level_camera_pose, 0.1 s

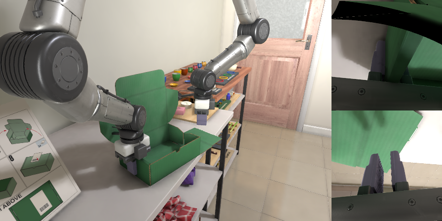R 141 387 843, 2 100 4, 20 -4 98, 15. L -103 431 596, 0 100 0, 71 -1 70, 9. Base. Camera 457, 0 37 93, 100 1 0
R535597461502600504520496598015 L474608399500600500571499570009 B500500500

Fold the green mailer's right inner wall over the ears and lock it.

R538598464504600504537494593012 L474609399501600500571500570007
